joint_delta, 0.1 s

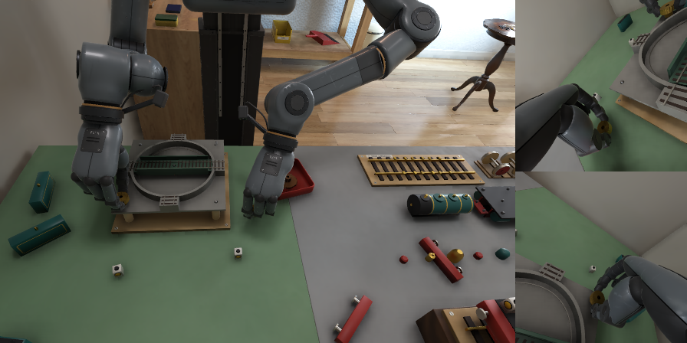R joints 1 16 -11 116 -1 -80 30, 533 -271 80, 0 1 -100, 97 -24 0, 8, tips 16 30 123, 25 64 124, 6 45 63, -14 43 56. L joints 51 40 -80 102 24 -53 64, 552 -14 34, 1 1 -100, -89 46 -1, 8, tips 15 -29 123, 25 -63 125, 6 -44 70, -13 -40 62. Torso joints 687. Base. Camera 903 -112 510, -68 18 -71, 17 98 9

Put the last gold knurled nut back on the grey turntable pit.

R541460450442324389766492t504515496i499486495m500500500r500500500 L525522517543537468492492t503486496i499515495m500500497r500500497 T499 B500500500
